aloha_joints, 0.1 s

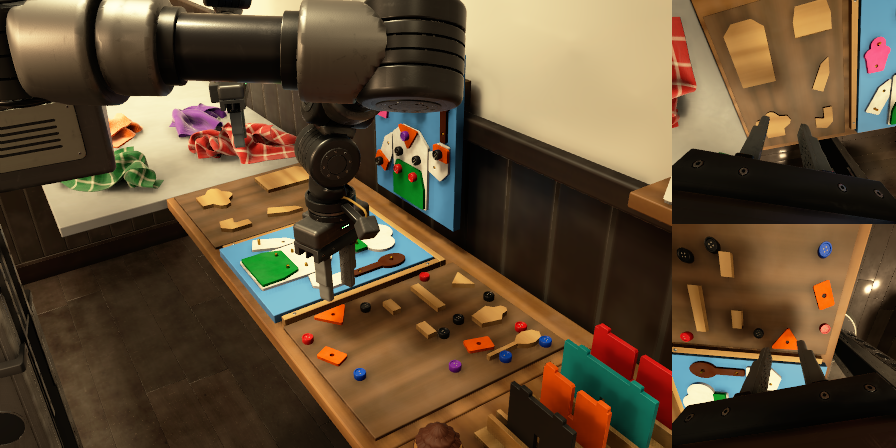R joints 88 28 -118 122 -66 -17 63, 397 -200 68, 1 0 -100, -89 -46 -1, 36. L joints 104 37 -124 137 -64 -10 -13, 365 262 149, 0 0 -100, -28 -96 0, 41. Torso joints 893. Base. Camera 152 -964 607, 27 83 -48, 94 -34 -6
[1.818, 0.654, -2.168, 2.393, -1.121, -0.175, -0.218, 0.37, 1.531, 0.486, -2.053, 2.121, -1.147, -0.292, 1.101, 0.32, 0.893, 0.000, 0.000, 0.000]

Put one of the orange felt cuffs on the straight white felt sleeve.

[1.821, 0.654, -2.167, 2.395, -1.122, -0.174, -0.217, 0.37, 1.534, 0.622, -2.099, 2.212, -1.132, -0.339, 0.953, 0.33, 0.892, 0.000, 0.000, 0.000]
